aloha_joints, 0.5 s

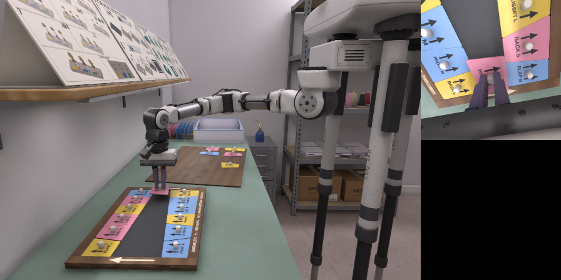R joints 46 87 -94 102 86 -87 -34, 746 42 55, 0 0 -100, 100 -1 0, 12. Torso joints 645. Base. Camera 554 872 410, 3 -97 -23, -100 -3 -1
[0.806, 1.514, -1.643, 1.773, 1.501, -1.510, -0.586, 0.10, 0.645, 0.000, 0.000, 0.000]

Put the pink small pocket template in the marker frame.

[0.798, 1.485, -1.675, 1.764, 1.461, -1.491, -0.591, 0.00, 0.645, 0.000, 0.000, 0.000]
